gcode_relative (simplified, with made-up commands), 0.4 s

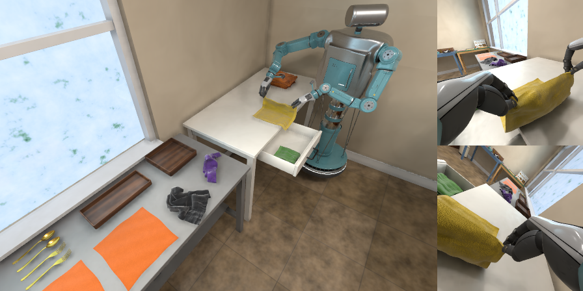R 547 -293 916, 12 2 -99, 98 16 12, 0, tips 18 45 122, 22 56 126, 5 51 123. L 468 -65 908, 20 -59 -79, -98 -16 -12, 0, tips 16 -48 121, 22 -54 125, 4 -53 124. Base. Camera 1660 834 1759, -40 -65 -65, -83 55 -4

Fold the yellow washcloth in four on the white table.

T1 G91 G1 X32.7 Y11.9 Z-5.5 A-0.6 B4.1 C0.9 S0.0
T2 G91 G1 X29.9 Y10.3 Z-6.0 A0.3 B4.6 C0.8 S0.0
